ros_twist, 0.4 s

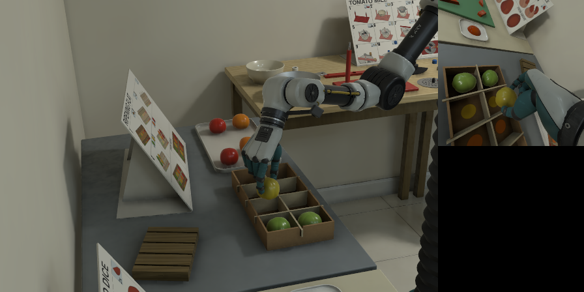R 624 -287 102, 0 0 -100, 96 27 0, 28, tips 15 16 124, 15 74 125, 6 45 63, -10 43 56, -22 42 51. Base. Camera 1482 531 749, -60 -69 -42, -74 67 -5

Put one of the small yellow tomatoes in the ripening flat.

twist: {linear: {x: 0.000, y: 0.004, z: 0.001}, angular: {x: 0.00, y: 0.00, z: 0.00}}
gripper: {position: 0.012}
thumb: {thumb_x: 0.000, thumb_y: 0.000, thumb_z: 0.000}
index: {index_x: 0.000, index_y: 0.000, index_z: 0.000}
middle: {middle_x: 0.000, middle_y: 0.000, middle_z: 0.000}
ring: {ring_x: 0.000, ring_y: 0.000, ring_z: 0.000}
little: {little_x: 0.000, little_y: 0.000, little_z: 0.000}
cmd_vel: {linear: {x: 0.000, y: 0.000}, angular: {z: 0.000}}
